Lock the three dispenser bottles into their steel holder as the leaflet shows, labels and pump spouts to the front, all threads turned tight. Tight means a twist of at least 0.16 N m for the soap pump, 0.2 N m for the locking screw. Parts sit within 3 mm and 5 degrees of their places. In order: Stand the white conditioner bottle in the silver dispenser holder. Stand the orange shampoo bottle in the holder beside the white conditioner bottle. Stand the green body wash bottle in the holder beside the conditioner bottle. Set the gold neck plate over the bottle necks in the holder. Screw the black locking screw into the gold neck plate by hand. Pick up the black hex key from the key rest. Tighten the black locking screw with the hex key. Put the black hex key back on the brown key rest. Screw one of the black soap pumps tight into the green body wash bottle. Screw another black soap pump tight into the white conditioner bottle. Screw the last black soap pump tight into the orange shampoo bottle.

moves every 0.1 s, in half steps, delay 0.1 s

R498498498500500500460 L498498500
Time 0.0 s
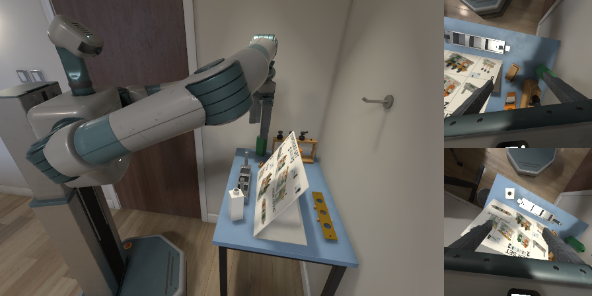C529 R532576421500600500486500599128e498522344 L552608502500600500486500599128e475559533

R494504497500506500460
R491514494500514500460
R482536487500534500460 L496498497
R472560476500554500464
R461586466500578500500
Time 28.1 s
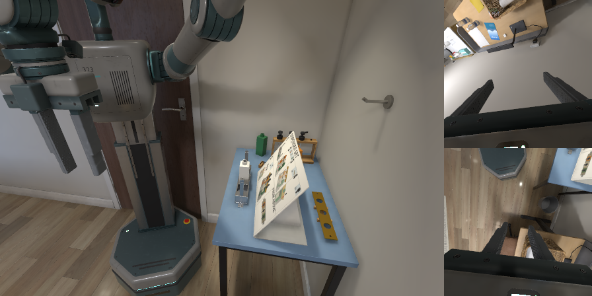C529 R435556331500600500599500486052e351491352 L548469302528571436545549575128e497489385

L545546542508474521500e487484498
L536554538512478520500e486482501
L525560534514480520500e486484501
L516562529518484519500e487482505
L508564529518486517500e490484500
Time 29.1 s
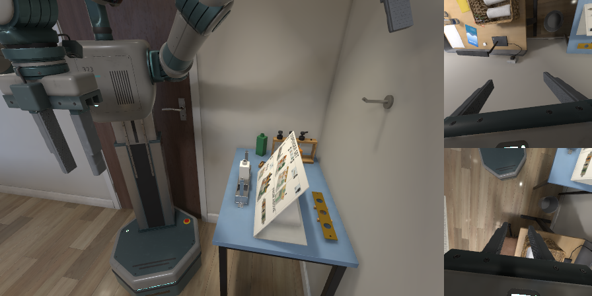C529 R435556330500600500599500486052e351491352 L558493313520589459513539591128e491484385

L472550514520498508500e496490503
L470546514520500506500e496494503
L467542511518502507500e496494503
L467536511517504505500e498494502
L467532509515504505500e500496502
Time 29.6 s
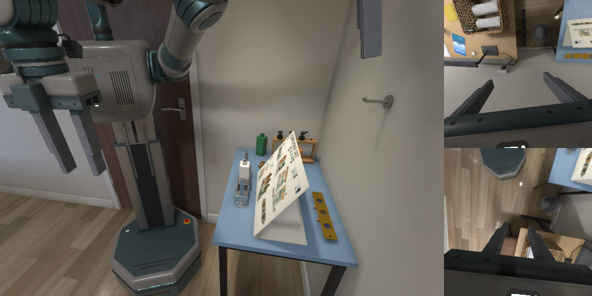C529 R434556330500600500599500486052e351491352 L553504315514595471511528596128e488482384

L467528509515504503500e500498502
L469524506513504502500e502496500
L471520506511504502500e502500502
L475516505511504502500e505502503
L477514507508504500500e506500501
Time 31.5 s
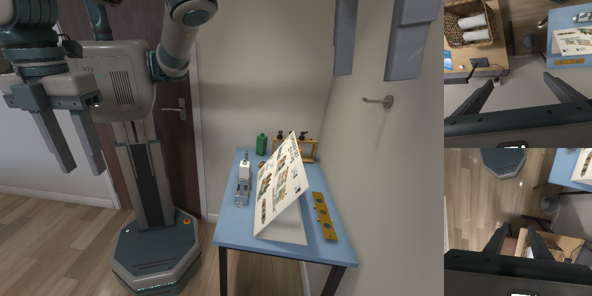C529 R434556331500600500599500486052e351491352 L544512315511598485515514598128e484480384

hold
L493498505
hold
hold
hold
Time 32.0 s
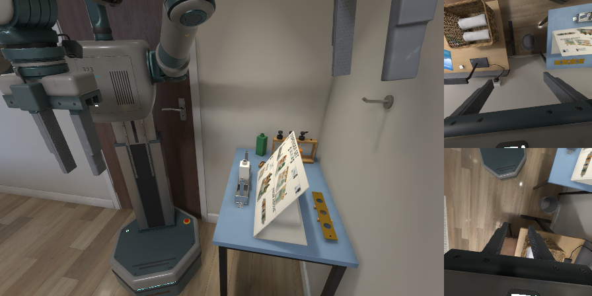C529 R434556330500600500599500486052e351491352 L544512316511598485515514598128e483480383

L499506515500500500460
L506514529500500500460
L515530556500500500460
L522544581500498500464
L532560608502498502500
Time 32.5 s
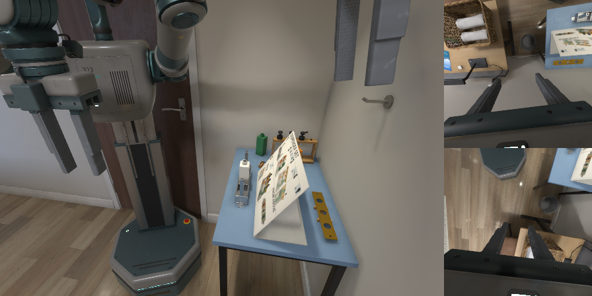C529 R435556330500600500599500486052e351491352 L546515321510598485515514598088e478481381

L540572627
L546580640504496501500e475538478
L550582645e489534484
L550584647504496501500e504532489
L548584647504496501500e518536490
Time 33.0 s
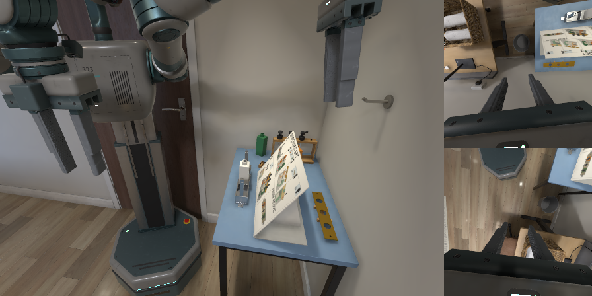C529 R435556331500600500599500486052e351491352 L554530346509598485513514598052e469488376

L548584647504496501500e531534494
L548584647504496501500e544532497
L550584647504496501500
L550584645504496501500
L550584645504496501500
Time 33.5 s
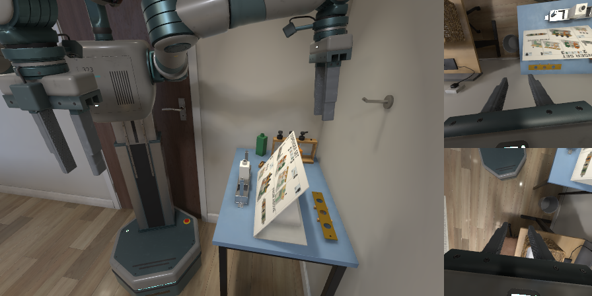C529 R434556331500600500599500486052e351491352 L565548375509599486511513599052e474493375

L547584644504496501500
L548584645505496503500
L547584644505496503500e591538525
L548584645504496501500e596538532
L547582644502496502500e597538538
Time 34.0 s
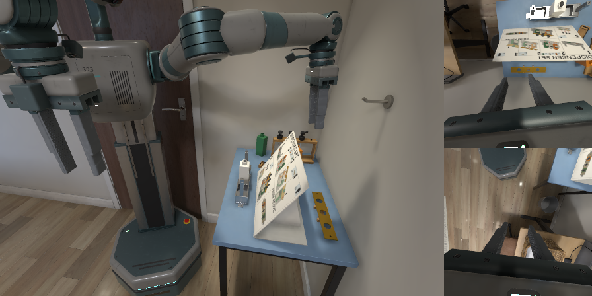C529 R434556330500600500599500486052e351491352 L575566404507599489508511599052e491500378

L547582644502494502500e598540543
L547582644
L547584644504496501500
L547582644504496501500
L547584644504494501500
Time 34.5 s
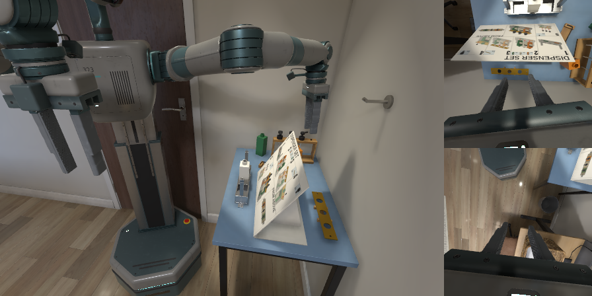C529 R435556331500600500599500486052e351491351 L585584433505599490505509599052e512508388

L545582644504494501500
L541584645504492501500
L537584645505492503500
L533586646507490503500
L531588645507488503500
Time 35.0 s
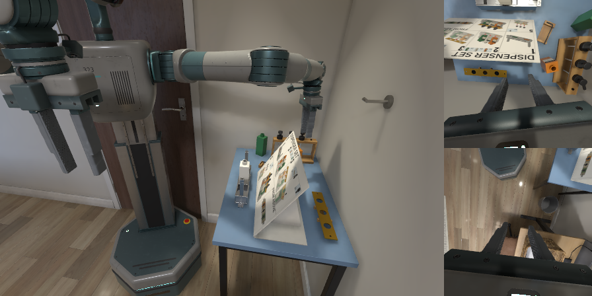C529 R435556331500600500599500486052e351491351 L594602463503600493500507600052e532519405

L526590640509488504500
L522590630509486504500e558558596
L515588607507488503500
L509580578504490501500
L505562546
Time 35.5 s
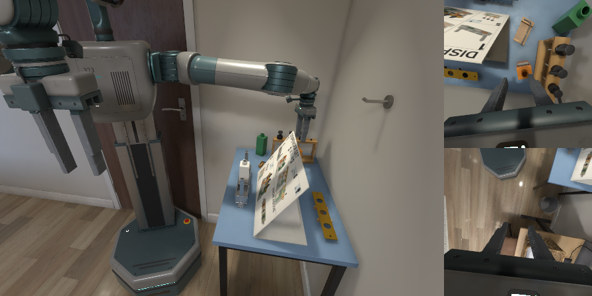C529 R435556331500600500599500486052e351492352 L600621489500600499491501600052e546532426

L500544522
L498524509
L496510501502500500500
L498502500
hold
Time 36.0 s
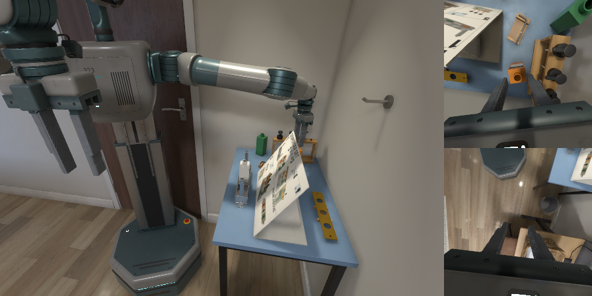C529 R434556330500600500599500486052e351492352 L600629493500600500490500599052e548537431

hold
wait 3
L500496498
hold
L500496498
hold
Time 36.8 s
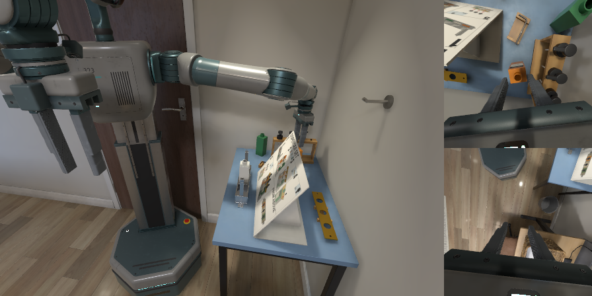C529 R435556331500600500599500486052e351492352 L600629492500600500490500599052e548537431

hold
L496504501
L496510501
L494524501
L496532503500498498500
L496532503
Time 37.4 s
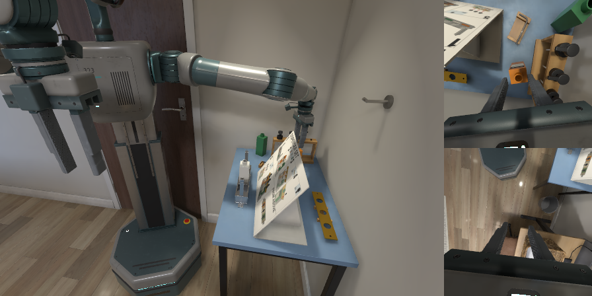C529 R434556331500600500599500486052e351492352 L600630492500600500490500599052e548538431

L496524503
L496514501
hold
hold
hold
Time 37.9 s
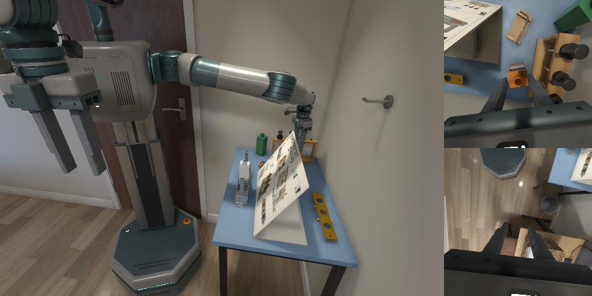C529 R435556331500600500599500486052e351492352 L600636492500600500489500599052e548540431

L498496502500500500460
L498498502500500500460
L498498502500500500460
L498498502500500500477
hold
hold
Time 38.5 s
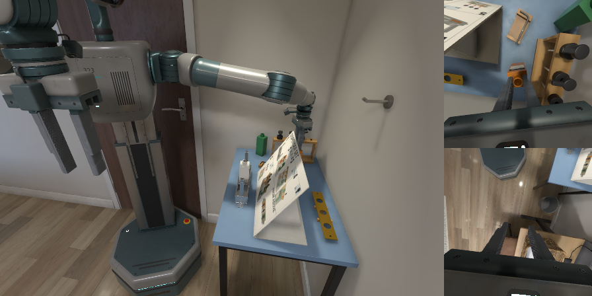C529 R434556331500600500599500486052e351492352 L600636492500600500489500599023e548540431

L498486500
L494472501500502500500
L478454502500504500500
L454440503500506500500
L419434504500510500500
L387432504500514500500
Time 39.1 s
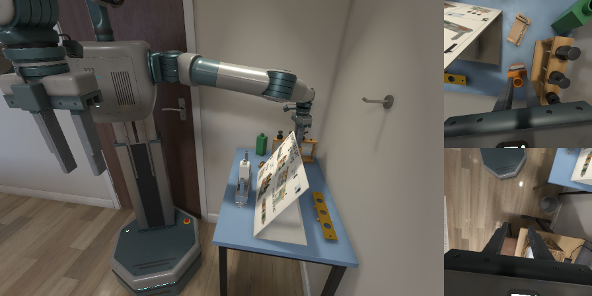C529 R435556331500600500599500486052e351492352 L598630492500600500491500600023e547537429

L362436505500518500500
L350440504498520502500
L345444501498520502500
L347448492499522504500
L360458473500522502500
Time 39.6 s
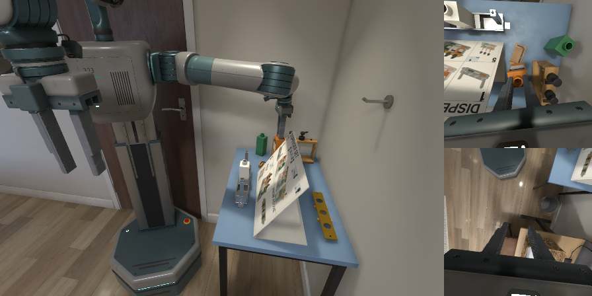C529 R434556330500600500599500486052e351492352 L572617493502600500502500600023e541530417

L377470447500522502500
L395486415500520502500
L405500395500516502500
L406510398500512502500
L401512424
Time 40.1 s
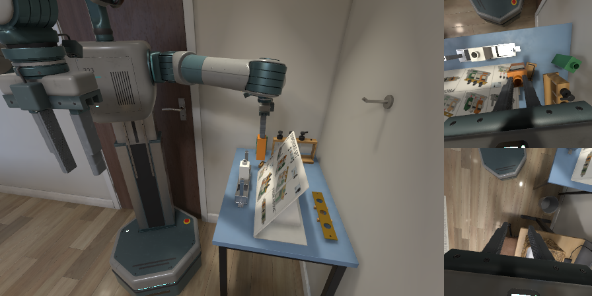C529 R434556331500600500599500486052e351492352 L548612481501600500517500599023e529527401

L404516460498502502500
L416520488
L444526503498498502500
L469526506
hold
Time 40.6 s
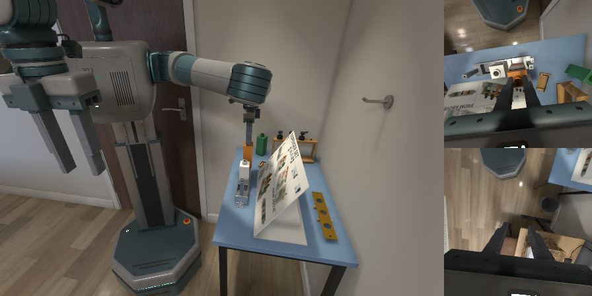C529 R434556331500600500599500486052e351492352 L530616471501600500519500598023e518529391

L494508501
hold
hold
hold
hold
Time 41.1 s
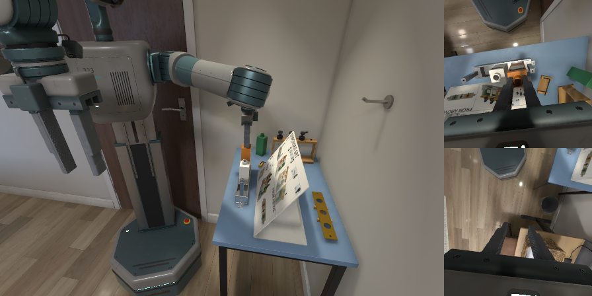C529 R434556330500600500599500486052e351492352 L529619471500600500519500598023e518531391

hold
L498502502
L497506505
L497516505
L496526503
L498534502500498500500
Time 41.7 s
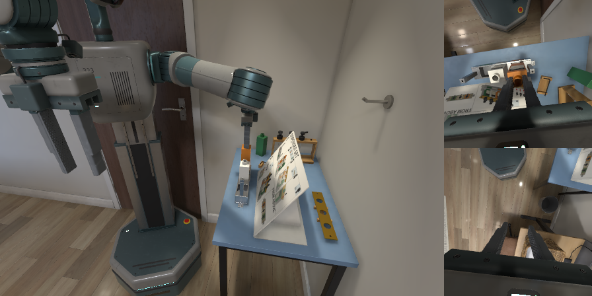C529 R434556331500600500599500486052e351492352 L529620471500600500519500598023e518532391

L498538502
L498538502
L498540502
L496538503
L496534503
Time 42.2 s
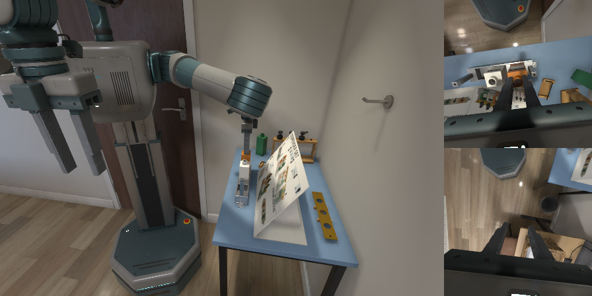C529 R435556330500600500599500486052e351492352 L529629471500600500518500598023e519537392

L496526501
L498518500
hold
hold
hold
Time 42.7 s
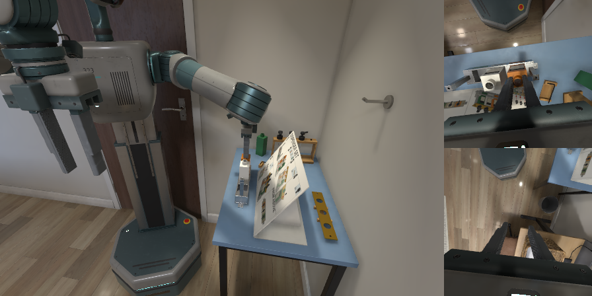C529 R434556331500600500599500486052e351492352 L529634471500600500518500598023e518541392

L498498502500500498529
hold
hold
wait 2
L496490503
L496478503
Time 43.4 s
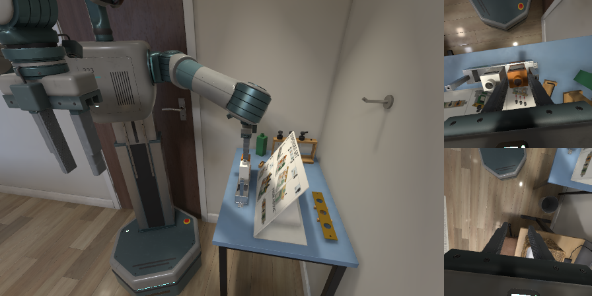C529 R435556331500600500599500486052e351492352 L529634471501600500518500598052e518542392

L499460506
L505446513500494500500
L518448539500482500500
L534458569502468498500
L552474606502454498500
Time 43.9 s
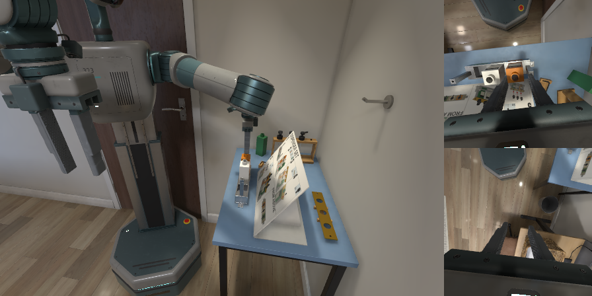C529 R434556330500600500599500486052e351492352 L531625475501600500513500599052e520536393

L565486630503442495500
L572492645503434495500
L575494650503432493500
L573494653503430493500
L573496651503432493500
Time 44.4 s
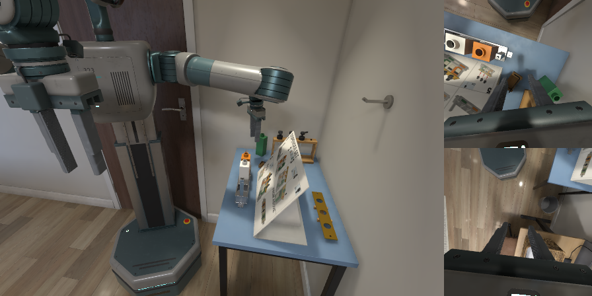C529 R435556331500600500599500486052e351492352 L545623501503600502471499596052e540534416

L570498643503434493500
L565502632503440493500
L552508608503450493500
L539518584501462494500
L524524550501478494500
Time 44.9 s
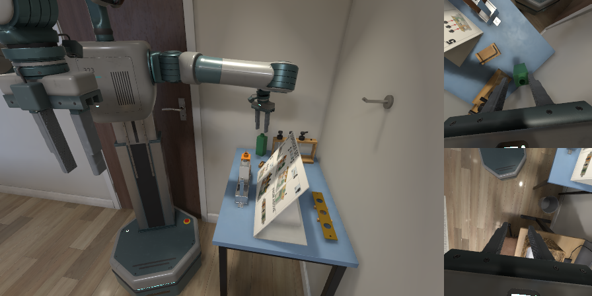C529 R435556331500600500599500486052e351492352 L558624528505600505433499575052e553534442

L511526524
L504518507502496498500
hold
hold
hold
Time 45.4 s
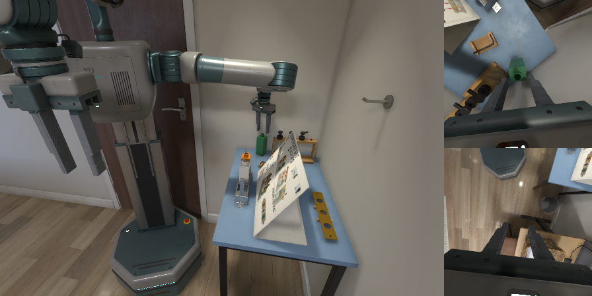C529 R434556330500600500599500486052e351492352 L561628532506600506428500569052e555534449

L496504501
L496512501
L496524501
L498534500
L498534500
L498526500
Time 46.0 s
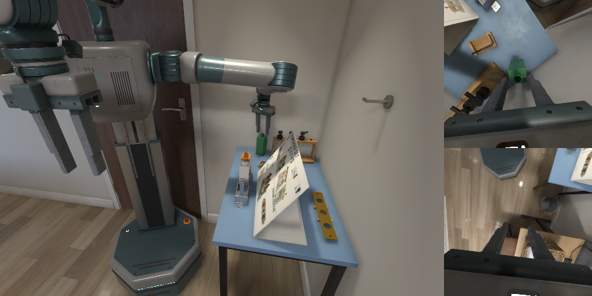C529 R434556331500600500599500486052e351492352 L560632532506600506428500569052e555535450

L498514502
hold
hold
hold
L496498501500500500460
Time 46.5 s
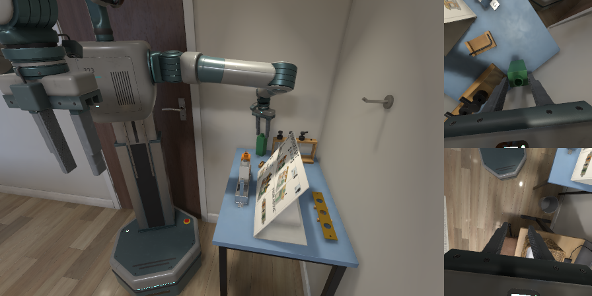C529 R434556331500600500599500486052e351492352 L561635532506600506428500569052e555535451

L496500503500500500460
L496500503500500500460
L498500502500500500490
L498500502500500500490
L498500500500500500490
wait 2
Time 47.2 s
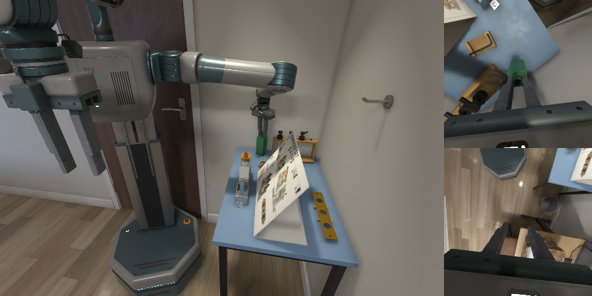C529 R434556331500600500599500486052e351492352 L560636532506600506428500569023e555535451

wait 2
L498486500
L498472498500498500500
L492450481498488500500
L485434456498476500500
L475426417496458501500
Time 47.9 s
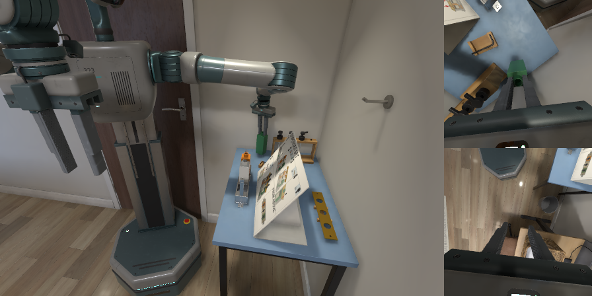C529 R435556331500600500599500486052e351492352 L560631531506600506426500567023e555534449

L467426386496440501500
L462430363494428501500
L461434355494424501500
L462438351494422501500e418448357
L461442349494422501500e407446360
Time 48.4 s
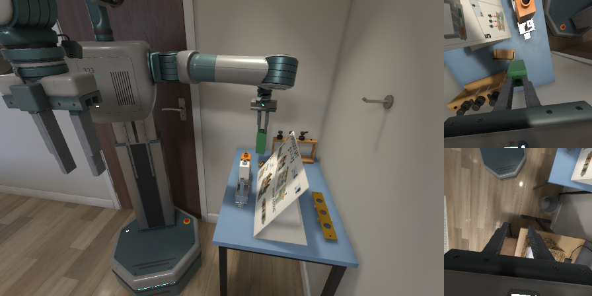C529 R434556330500600500599500486052e351492352 L554617506503600506404501529023e546527425

L465446346496422503500e393446364
L467454344496420503500e382446369
L470462341498418502500
L472470338498416502500
L469484337498414502500
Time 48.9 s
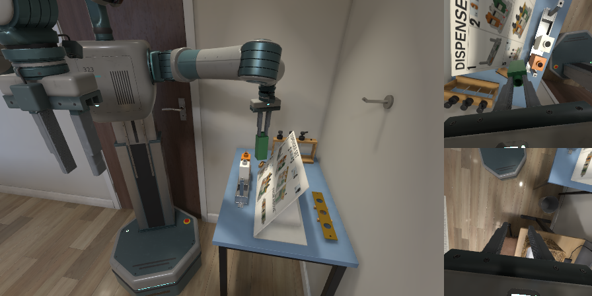C529 R434556330500600500599500486052e351491351 L548607474499600505404501473023e525516398

L464496340498410502500
L451510347501406504500
L437522360501404504500
L417530392501408504500
L405534431503412504500
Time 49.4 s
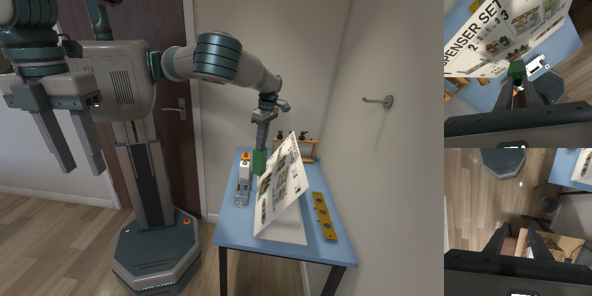C529 R435556330500600500599500486052e351491352 L539608442494600503439499421023e497511379

L405538472502426502500
L416540498502442502500
L443538509500464502500
L467532509
L487520507
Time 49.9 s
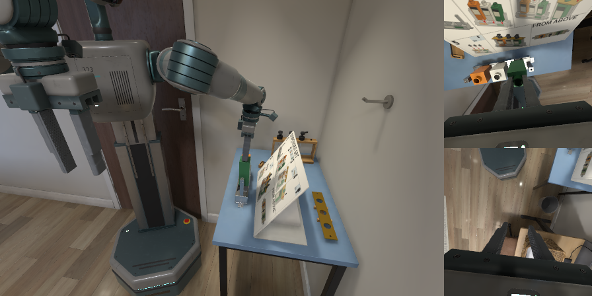C529 R434556331500600500599500486052e351491352 L523616437492600502479500402023e483515373

hold
L496502503500500500500
hold
hold
hold
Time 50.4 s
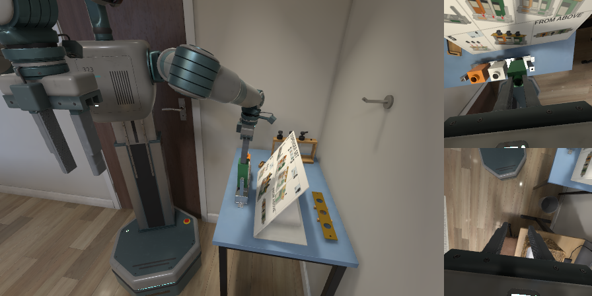C529 R434556331500600500599500486052e351491352 L522619437491600502481500402023e484518373

L498500502
L498506502502498500500
L496516503
L496526501
L498534500500500498500
L498538502
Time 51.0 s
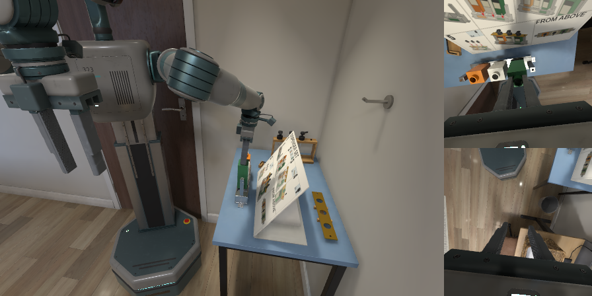C529 R435556331500600500599500486052e351491352 L522621437491600503481501402023e484520372

L498540502
L496540503
L496538503
L498534502
L498526502
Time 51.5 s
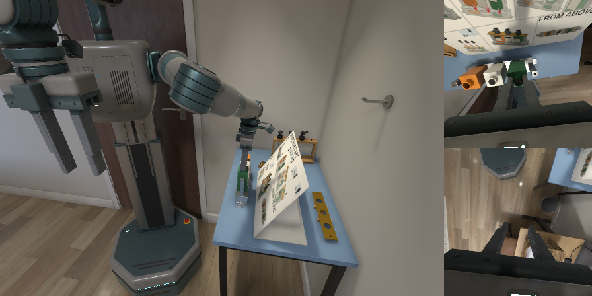C529 R435556331500600500599500486052e351491352 L522630437492600502481501402023e484527372

L498518502
hold
hold
hold
hold
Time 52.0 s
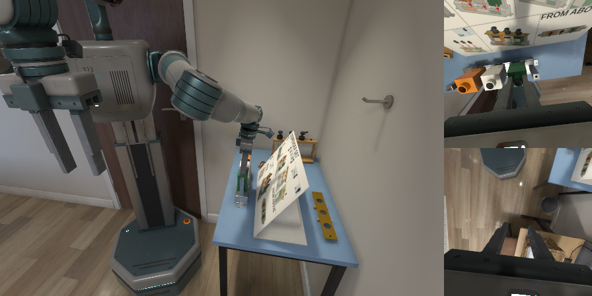C529 R434556331500600500599500486052e351491352 L522633437492600502481501402023e485530373

hold
L498500500500500500529
hold
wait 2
L496492503
L496484503
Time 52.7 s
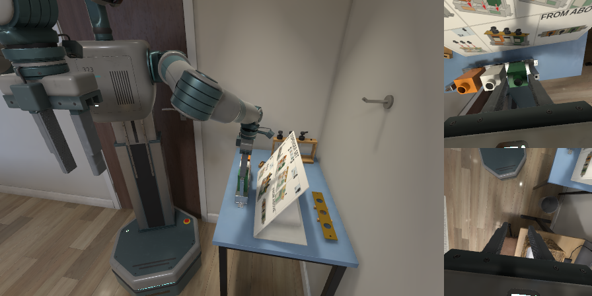C529 R435556331500600500599500486052e351491352 L522634437492600502481501402052e485531373

L500464502500502500500
L506440501500504500500
L528418496498514500520
L559404490496530499500
L591398484496546499500
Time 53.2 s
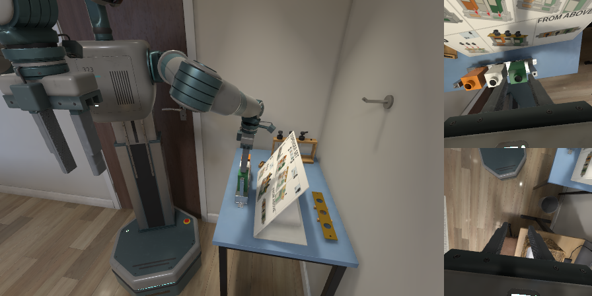C529 R434556330500600500599500486052e351491352 L524626437492600502479501402056e485524373

L614398479496556499500
L626400479496562499500
L632404478495566497500
L638412476495570497500
L644422475495572495500
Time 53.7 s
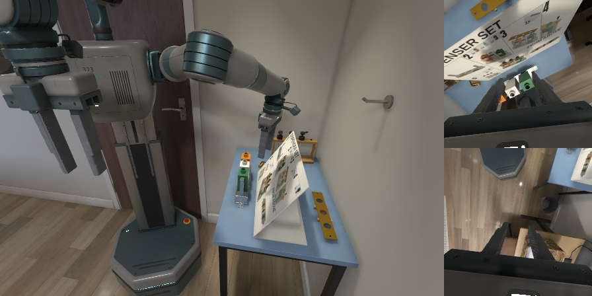C529 R435556330500600500599500486052e351491352 L546606433493600502444498417072e493510377

L648440474495574495500
L654458473495576495500
L651486472495578495500e586504552
L645518473495578495500
L622558476495572495500
